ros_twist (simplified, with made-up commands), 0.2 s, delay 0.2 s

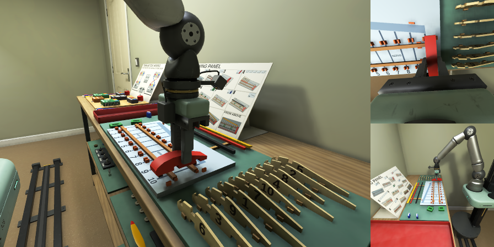R 454 -134 75, 0 0 -100, -1 -100 0, 25. Camera 265 -420 250, 54 78 -30, 82 -57 1

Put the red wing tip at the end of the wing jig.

twist: {linear: {x: 0.004, y: 0.001, z: -0.009}, angular: {x: 0.00, y: 0.00, z: 0.00}}
gripper: {position: 0.000}
